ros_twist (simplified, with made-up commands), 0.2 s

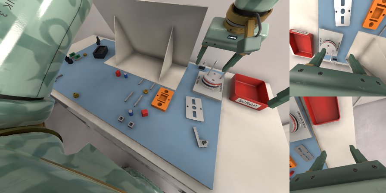R 509 -222 123, 0 0 -100, 1 -100 0, 74. L 582 -14 139, 25 0 -97, -1 100 0, 74. Base. Head 30 52. Camera 221 37 327, 53 31 -79, 50 -86 0

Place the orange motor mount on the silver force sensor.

right_twist: {linear: {x: 0.000, y: 0.000, z: 0.000}, angular: {x: 0.00, y: 0.00, z: 0.00}}
right_gripper: {position: 0.074}
left_twist: {linear: {x: -0.190, y: 0.161, z: -0.106}, angular: {x: 0.00, y: -0.01, z: 0.02}}
left_gripper: {position: 0.074}
cmd_vel: {linear: {x: 0.000, y: 0.000}, angular: {z: 0.00}}
head: {pan: 0.00, tilt: 0.00}
